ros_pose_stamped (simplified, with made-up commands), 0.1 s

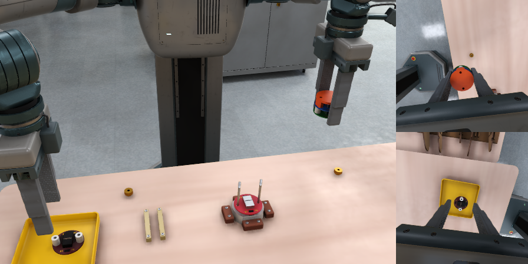R 691 -277 82, 0 0 -100, -100 -7 0, 62. L 501 250 134, -1 0 -100, 99 10 -1, 52. Camera 1161 -70 532, -83 7 -55, 8 100 0
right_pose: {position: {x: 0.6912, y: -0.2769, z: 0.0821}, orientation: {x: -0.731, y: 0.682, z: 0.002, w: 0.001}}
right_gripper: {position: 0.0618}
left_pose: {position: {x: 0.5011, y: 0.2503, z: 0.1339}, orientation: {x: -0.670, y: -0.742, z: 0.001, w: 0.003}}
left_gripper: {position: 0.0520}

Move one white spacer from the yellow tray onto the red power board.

right_pose: {position: {x: 0.6921, y: -0.2826, z: 0.0469}, orientation: {x: -0.739, y: 0.674, z: -0.001, w: -0.003}}
left_pose: {position: {x: 0.5011, y: 0.2504, z: 0.1340}, orientation: {x: -0.671, y: -0.742, z: 0.000, w: 0.003}}
left_gripper: {position: 0.0420}
